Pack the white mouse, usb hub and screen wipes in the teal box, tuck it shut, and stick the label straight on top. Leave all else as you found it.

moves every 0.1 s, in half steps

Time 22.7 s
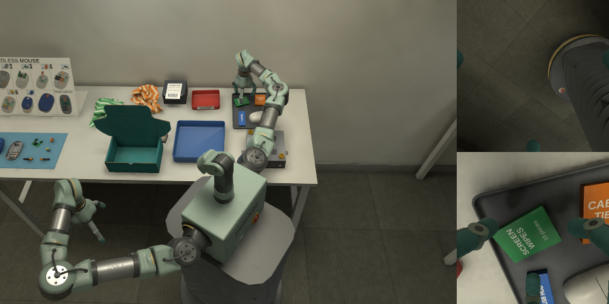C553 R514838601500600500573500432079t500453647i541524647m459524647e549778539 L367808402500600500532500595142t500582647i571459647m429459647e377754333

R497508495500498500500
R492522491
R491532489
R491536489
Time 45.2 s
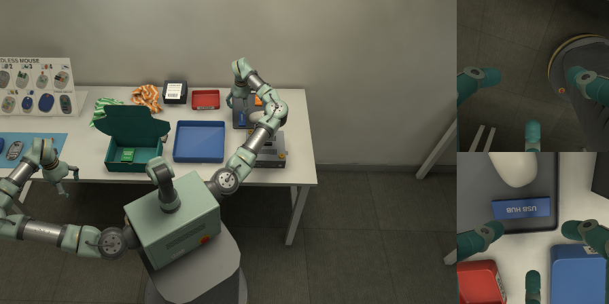C553 R511823566499600499445499417067t500459647i536520646m464521646e543771504 L332809445500600500568500573072t500546647i538478647m462478647e313754377

R538572524502488499500 Lt500495500i497502500m503502500
R515554510 Lt500495499i493504499m507504499
Lt500498500i499500500m501500500
hold
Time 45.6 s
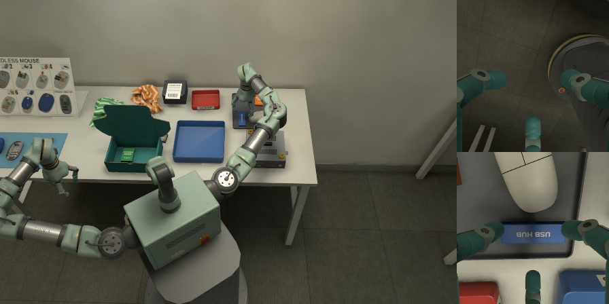C553 R516833570500600499449499414067t500459647i536520646m464521646e543774505 L332809445500600500568500573061t500540646i533481646m467481646e313754377

hold
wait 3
R498496497
R496496498
hold
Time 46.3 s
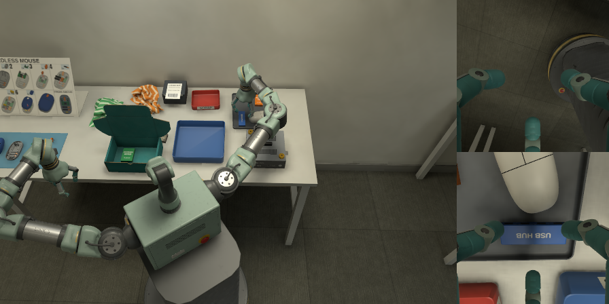C553 R516833570500600500449500414067t500459647i536520646m464521646e543774504 L332809445500600500568500573064t500540647i535480646m465480646e313754377

hold
R498496497
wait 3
R498514497
R496534498
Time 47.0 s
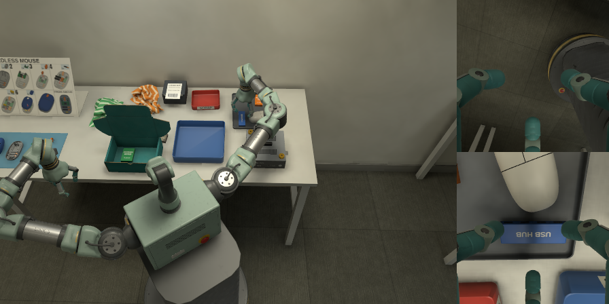C553 R515834570500600500449500414067t500459647i536520646m464521646e543774505 L332809445500600500568500573064t500540647i535480646m465480646e313754377

R496554498
R496562498
R496560498
R496550498
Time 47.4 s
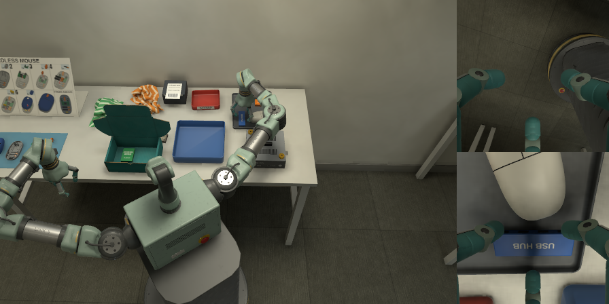C553 R515843570500600500449500414067t500459647i536520646m464521646e543778505 L332809445500600500568500573064t500540647i535480646m465480646e313754377

R498534497
hold
hold
hold
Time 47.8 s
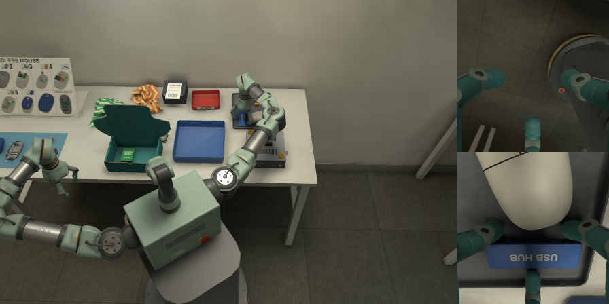C553 R514847570500600500449500414067t500459647i536520646m464521646e543779505 L332809445500600500568500573064t500540647i535480646m465480646e313754377

hold
Rt500505499i497498500m503498500
Ri496498500m504498500
Rt500505500i496498500m504498500
Rt500504500i496498500m504498500
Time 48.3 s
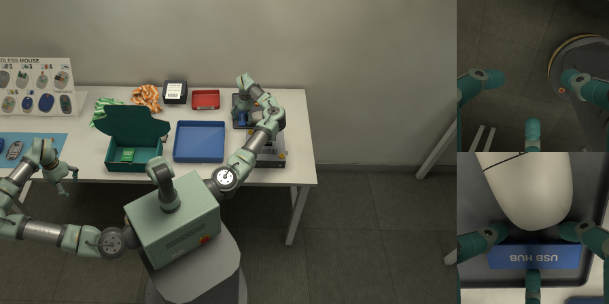C553 R514847570500600500449500414059t500463646i533519646m467519646e543780505 L332809445500600500568500573064t500540647i535480646m465480646e313754377

Rt500504500i496498500m504497500
Rt500504500i496498500m504497500
Rt500504500i496498500m504498500
Rt500504500i496498500m504498500
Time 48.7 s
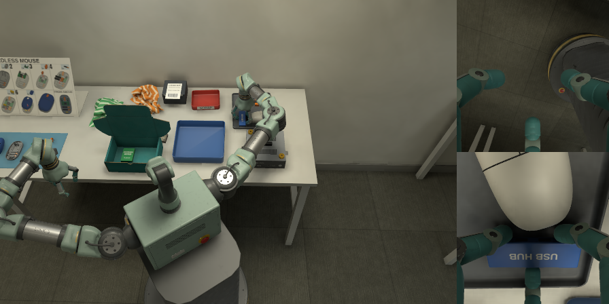C553 R514847570500600500449500414049t500468646i528516646m471517646e543780505 L332809445500600500568500573064t500540647i535480646m465480646e313754377

Rt500504500i496498500m504498500
Rt500499500i496498500m499500500
Ri496498500
Ri495498500
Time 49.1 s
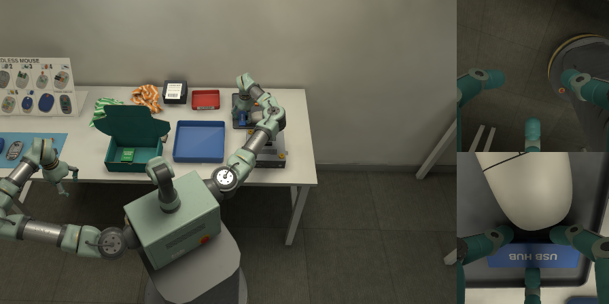C553 R514847570500600500449500414046t500469646i524514647m470517647e543780505 L332809445500600500568500573064t500540647i535480646m465480646e313754377

Ri499500500m501500500
Rt500504499i496498498m506497498
Rt500508498i491495496m511494497
Rt500510497i488494495m514492495
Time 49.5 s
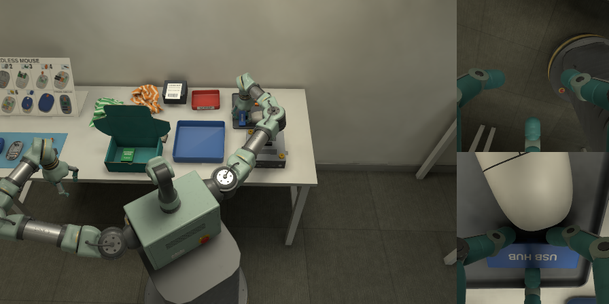C553 R515847570500600500449500414040t500473645i521510645m472516646e543780505 L332809445500600500568500573064t500540647i535480646m465480646e313754377

R499492498
R499476498t500507498m514492495
R499454498m515492495
R499422498i491500497m514492495
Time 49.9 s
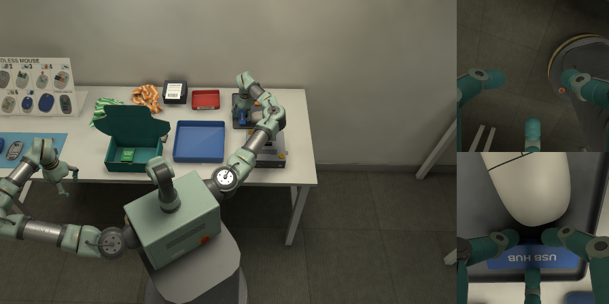C553 R514844570500600500449500414036t500476645i520507644m472516646e543779505 L332809445500600500568500573064t500540647i535480646m465480646e313754377

R497396495500504500500
R484372484500506500500i491501498
R464364470500508500500
R429388444500508500500
